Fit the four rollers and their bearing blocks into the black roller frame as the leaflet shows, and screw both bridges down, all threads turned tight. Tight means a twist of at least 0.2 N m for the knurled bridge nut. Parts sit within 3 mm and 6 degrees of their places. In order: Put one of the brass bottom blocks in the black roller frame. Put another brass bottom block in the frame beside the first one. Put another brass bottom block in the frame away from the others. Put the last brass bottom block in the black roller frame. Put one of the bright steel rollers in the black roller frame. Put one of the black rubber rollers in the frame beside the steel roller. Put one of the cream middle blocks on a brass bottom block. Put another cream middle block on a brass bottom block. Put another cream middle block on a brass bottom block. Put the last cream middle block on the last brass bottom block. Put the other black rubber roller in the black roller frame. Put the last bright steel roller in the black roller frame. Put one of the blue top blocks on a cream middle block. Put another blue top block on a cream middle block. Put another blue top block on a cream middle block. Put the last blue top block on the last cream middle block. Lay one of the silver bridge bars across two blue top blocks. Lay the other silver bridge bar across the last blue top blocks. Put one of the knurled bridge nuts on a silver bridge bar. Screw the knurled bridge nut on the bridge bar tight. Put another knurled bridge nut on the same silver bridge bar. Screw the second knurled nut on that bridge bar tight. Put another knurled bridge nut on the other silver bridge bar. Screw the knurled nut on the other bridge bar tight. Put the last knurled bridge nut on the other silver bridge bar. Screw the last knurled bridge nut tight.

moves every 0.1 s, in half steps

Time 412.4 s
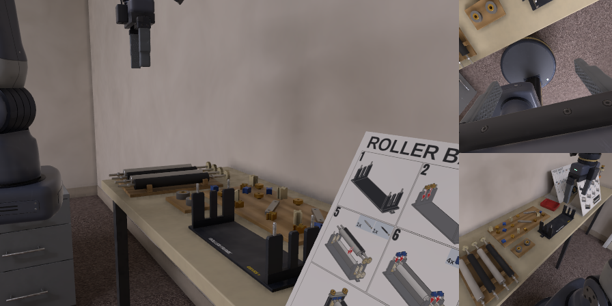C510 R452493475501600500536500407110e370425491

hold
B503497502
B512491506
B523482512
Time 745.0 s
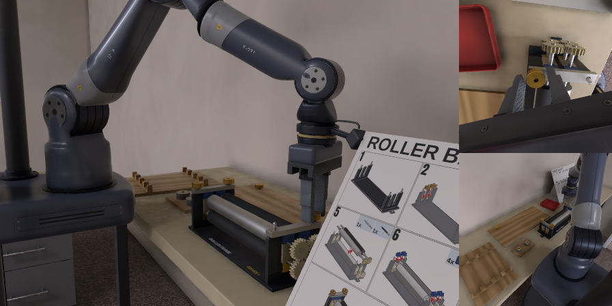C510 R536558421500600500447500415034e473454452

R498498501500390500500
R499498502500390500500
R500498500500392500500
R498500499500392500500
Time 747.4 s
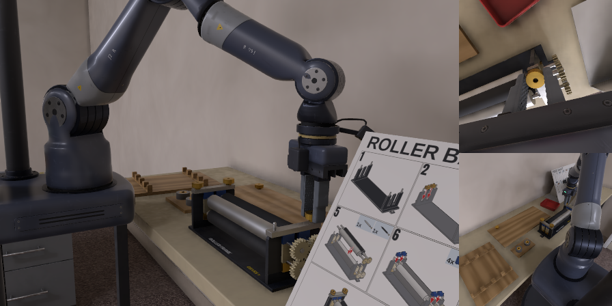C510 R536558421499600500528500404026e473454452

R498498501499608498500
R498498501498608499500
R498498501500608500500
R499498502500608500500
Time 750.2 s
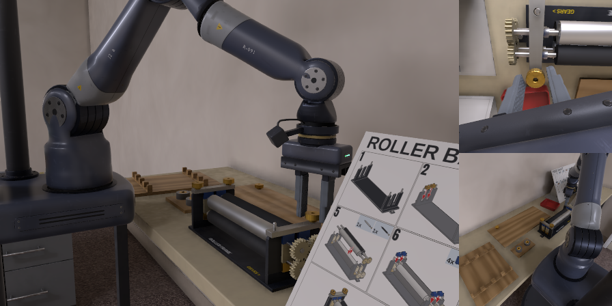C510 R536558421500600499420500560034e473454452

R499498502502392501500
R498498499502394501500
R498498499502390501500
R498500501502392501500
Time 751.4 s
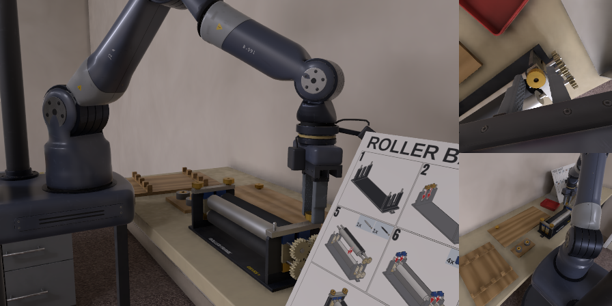C510 R536558421500600500527500404034e473454452

R498498499502392501500
R498500501500392500500
R498500501500392500500
R498498501500392500500
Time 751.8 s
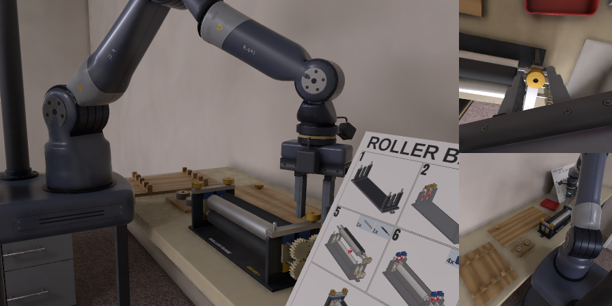C510 R536558421499600500589500454034e473454452

R498498499502392501500
R500498500502400501500
R500498500501436498500
R498498501501476498500
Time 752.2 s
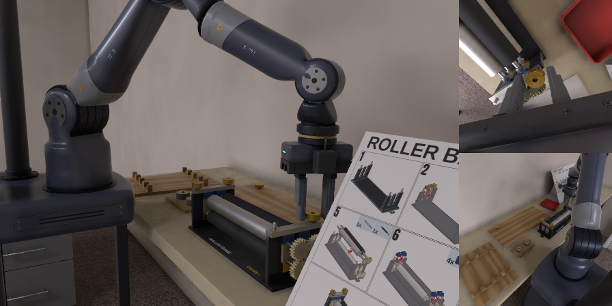C510 R536558421499600500598501518034e473454452

hold
hold
R500500500500516500482
R500500500500536500500
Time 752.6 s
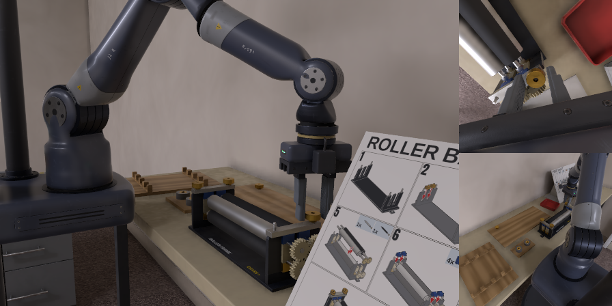C510 R536558421500600500598500518032e473454452

R499500502498568499500
R499500502498596499500
R499500502500606500500
R499500502500608500500
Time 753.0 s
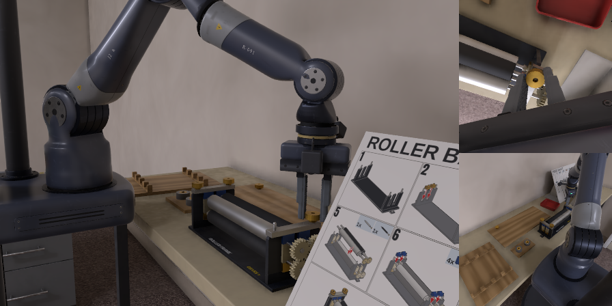C510 R536558421500600500589500455026e473454452

R499500502500608500500
R499500502498608499500
R499500502498610499500
R499500502500610500500
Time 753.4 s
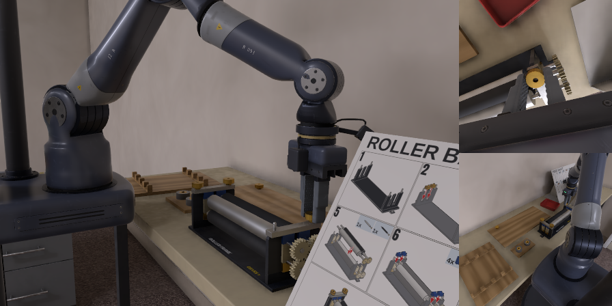C510 R536558421500600500527500404026e473454452

R499500502500608500500
R499498502498606499500
R499498502498610499500
R499498502498610499500
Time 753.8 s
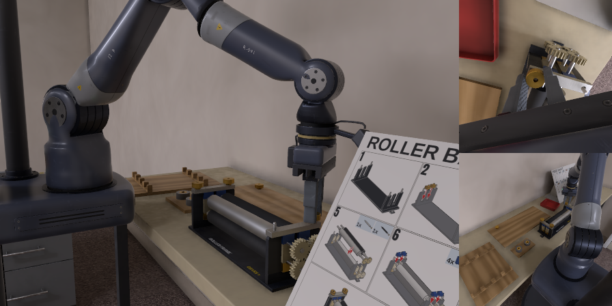C510 R536558421500600500448500415026e473454452

R499498502498608499500
R499498502498608499500
R499498502500608500500
R499498502500610500500
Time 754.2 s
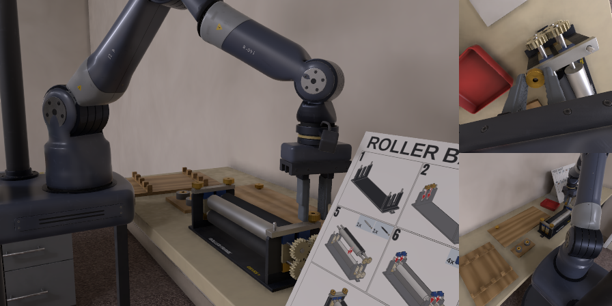C510 R536558421500600500402500480026e473454452

R499498502498610499500
R499498502498610499500
R499498502498610499500
R499498502500608500500
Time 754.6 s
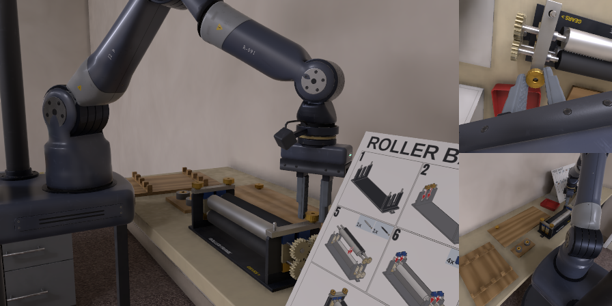C510 R536558421499600500419500559026e473454452

R499498502498610499500
R499498502498610499500
R499498502498610499500
R499498502498602499500
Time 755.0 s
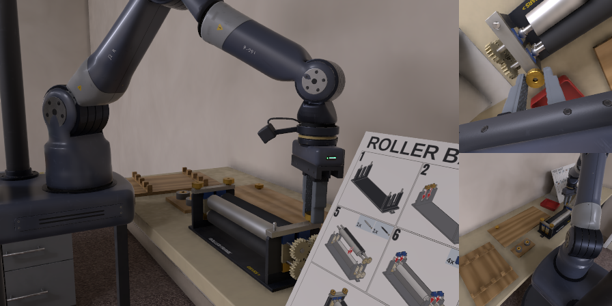C510 R536558421499600500489500599026e473454452

R498498501499564498500
hold
R498498501500502500500
hold
hold
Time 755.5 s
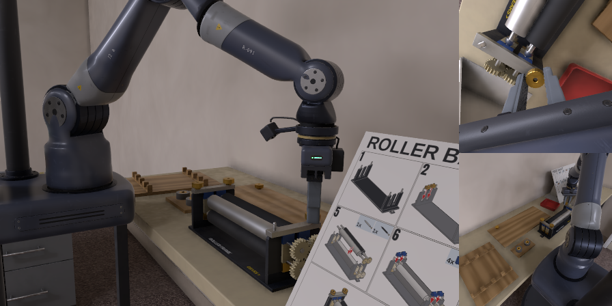C510 R536558421500600500518500598026e473454452

R499498502500484500510
R499498502500464500508
R499498502500432500500
R498498499502406501500
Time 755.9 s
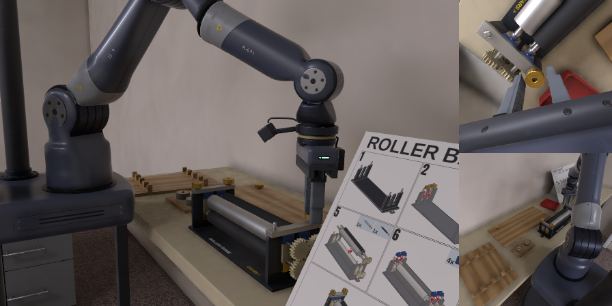C510 R536558421500600500489500599034e473454452

R498498499502394501500
R498500499500392500500
R498500501500392500500
R498498501500390500500
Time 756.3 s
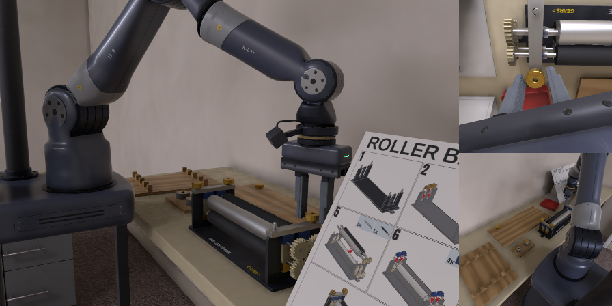C510 R536558421500600500420500560034e473454452

R500498500502392501500
R500498500502392501500
R498500499500390500500
R498498501500392500500
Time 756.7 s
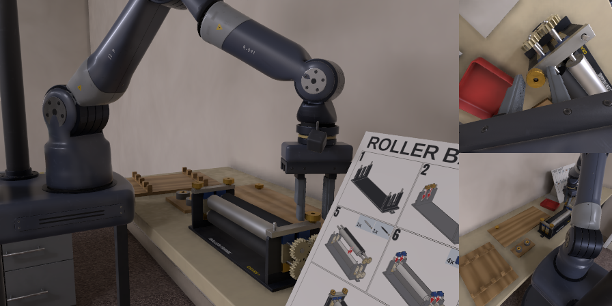C510 R536558421500600500402500481034e473454452

R499498502502392501500
R500498500502392501500
R498500499500394500500
R498500501500392500500
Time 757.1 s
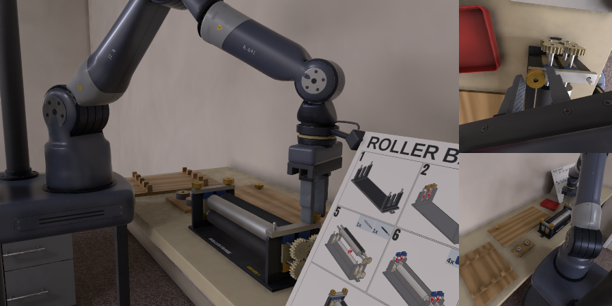C510 R536558421500600500446500416034e473454452

R498498501502390501500
R498498501502390501500
R498500499500390500500
R499500502500392500500
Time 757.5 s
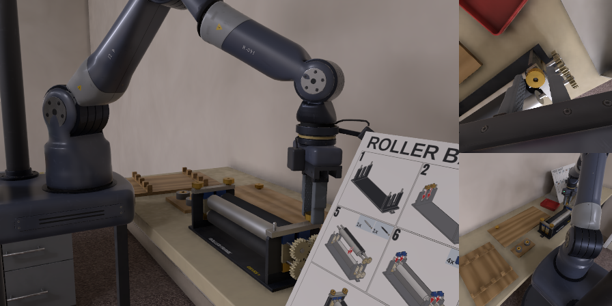C510 R536558421500600500517500401034e473454452

R499498502500392500500
R500498500502392501500
R498498499502392501500
R498500499500390500500
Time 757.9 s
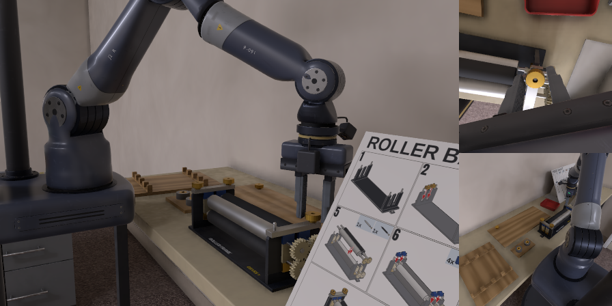C510 R536558421499600500589501455034e473454452

R498498501500392500500
R499498502502400501500
R500498500500438500500
R498500499501480498500
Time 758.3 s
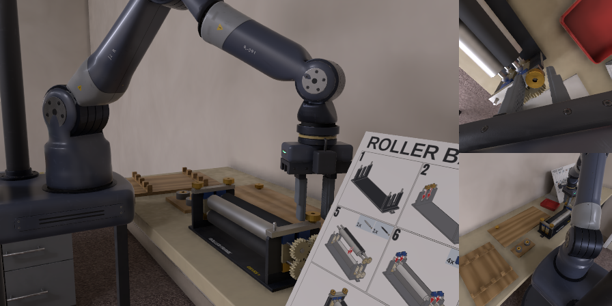C510 R536558421499600500598501520034e473454452

hold
R498498501500500500500
R499498502500502500466
R499498502500516500500
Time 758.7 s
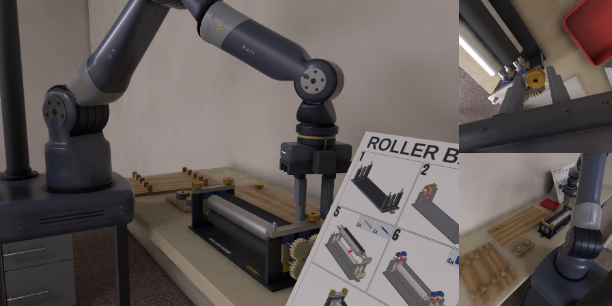C510 R536558421500600500598500521031e473454452

R498500499500536500500
R500500500498566499500
R500500500498594499500
R498500499500608500500
